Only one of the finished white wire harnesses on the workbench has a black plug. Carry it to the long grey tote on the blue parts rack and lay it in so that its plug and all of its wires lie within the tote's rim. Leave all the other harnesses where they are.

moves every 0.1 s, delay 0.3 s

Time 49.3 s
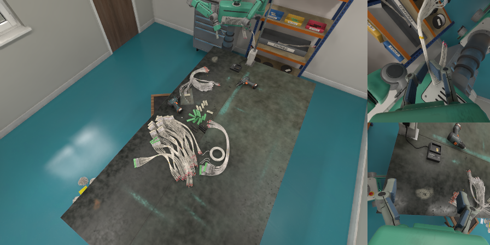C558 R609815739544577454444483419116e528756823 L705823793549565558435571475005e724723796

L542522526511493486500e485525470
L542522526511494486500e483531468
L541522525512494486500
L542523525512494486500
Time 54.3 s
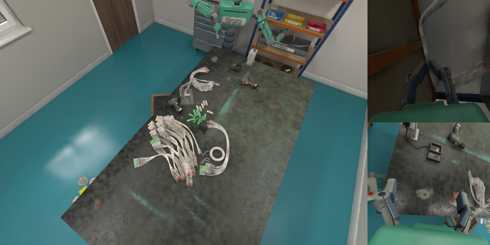C558 R610815739543577454444483419116e527757824 L872872877564483575511599513005e781856779

L502531505484500513500
L502531506485500513500
L502532506484500512500
L502532506484500512500
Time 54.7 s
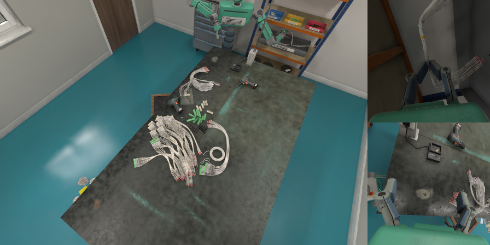C558 R610815739543577454444483419116e527757824 L872886878564511576493599492005e781856779

L503532506484501513500e507511519
L503532507484501513500e513506520
L503532508484500513500e519500520
L503532508484500513500e523497521
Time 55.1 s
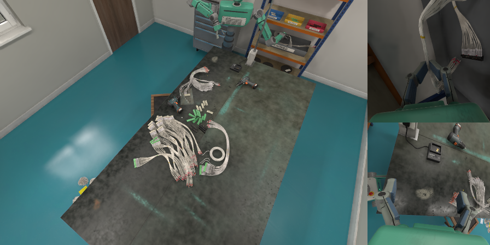C558 R610815739544577454444483419116e527757824 L873900880559539571475592470005e782861785

L503531508484500512500e524495524
L503530508485500512500e525493526
L503528507486500512500e524493528
L503526506486501511500
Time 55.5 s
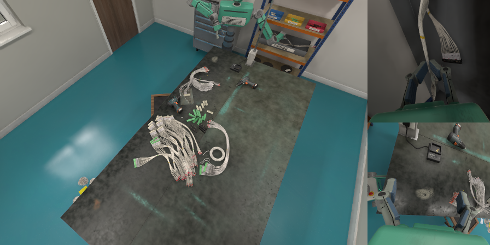C558 R610815739544577454444483419116e527757823 L875915883549565558458576451005e789862794

L503520505488501508500
L502515504491500506500
L500510503494500505500
R499499501 L500505502497500503500
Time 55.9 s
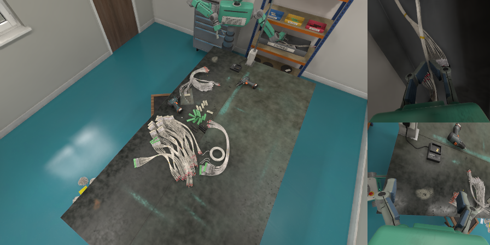C558 R610815739544577454444483419116e527756823 L876928886536583543446556437005e799860805

L500501501
L500499501499500500500
hold
hold
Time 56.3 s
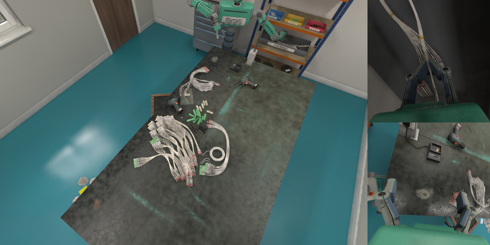C558 R610815739544577454444483419116e527757823 L877933887529589535442546433005e803859812

L499499501500500500540
L499499500500500500540
L499499500500500500540
L500498501500500500540
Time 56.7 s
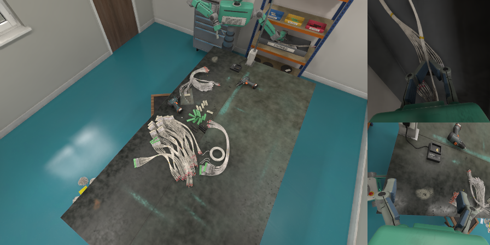C558 R610815739544577454444483419116e527757823 L877933887529589534442545432005e803859813

L500498501500500500540
L499498501499500500540
L499498501499500500540
L500498501500500499540
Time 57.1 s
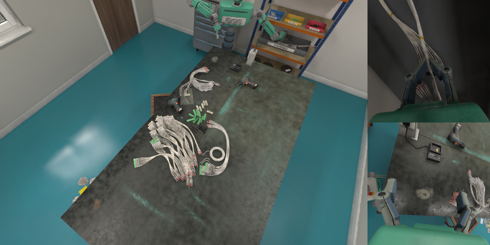C558 R610815739543577454444483419116e527757823 L877933887529589535442545432019e803859813

hold
L499499500
hold
L499495501501500499500
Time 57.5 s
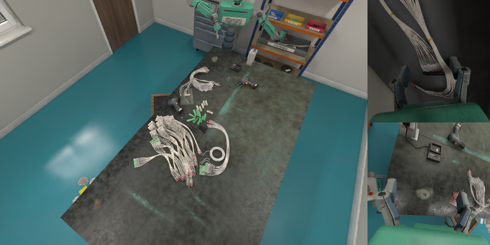C558 R610815739543577454444483419116e527757823 L877933887529589535442545432097e804859813

L499491501503500497500
L499484500507500494500
L499476500510501492500
L499470499513501490500
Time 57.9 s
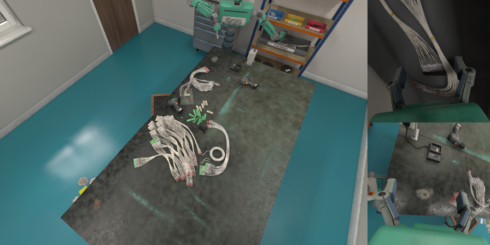C558 R610815739543577454444483419116e527757823 L877933887530589535442546432099e803859812

L499467499515500488500
L498466499515500487500e476510476
L499465499515500486500e476511480
L499465499515500487500e477509482
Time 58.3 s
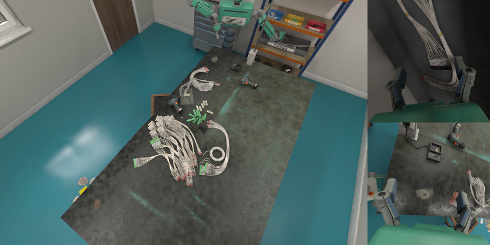C558 R610815739543577454444483419116e527756823 L877924887540579546448561440099e798859803

L498465497516500487500
L493467491516500487500
L488471481515500487500
L480479468512500490500
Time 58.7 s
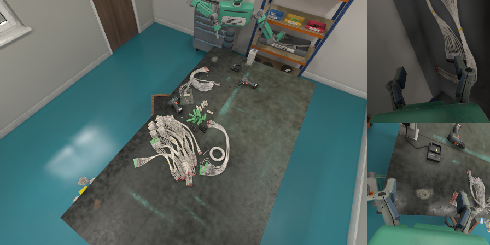C558 R610815739543577454444483419116e527757823 L877910886553558562462581456099e789863794

L474489458509500493500
L470496453506500495500
L470500453504500496500
L472501455504500496500
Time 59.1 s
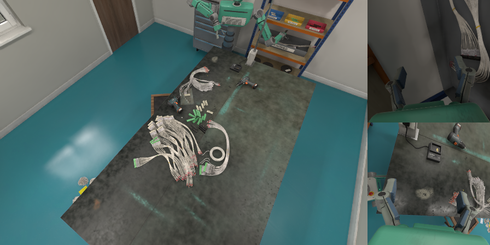C558 R610815739543577454444483419116e527757824 L872898877561535571477594474099e779861782

L475501460503500497500e492462475
L479501467502500498500
L484501475502500498500
L489500483
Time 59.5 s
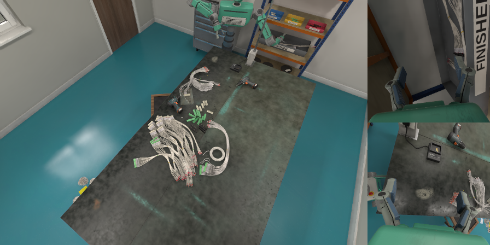C558 R610815739543577454444483419116e527756824 L859897857563525573483597481099e771845765

L493499490
L496499496501500500500
hold
hold
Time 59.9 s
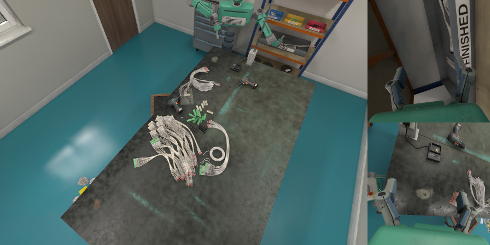C558 R610815739543577454444483419116e528756824 L852898845564521574486598484099e767836759

hold
hold
hold
hold
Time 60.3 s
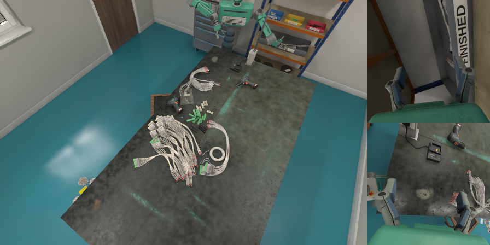C558 R610815739543577454444483419116e528756824 L851898844564521574486598485099e767835759

hold
hold
hold
L500498501
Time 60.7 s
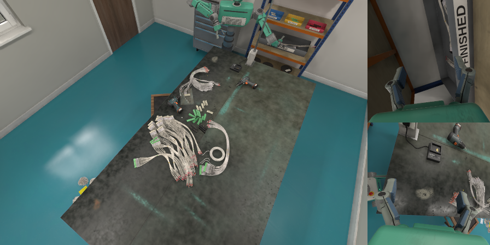C558 R610815739543577454444483419116e528756824 L851898844564521574486598485099e767835759

hold
hold
hold
hold
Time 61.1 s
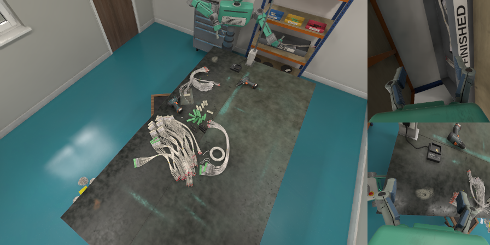C558 R610815739543577454444483419116e528756824 L851898844564521574486598485099e767835759

done
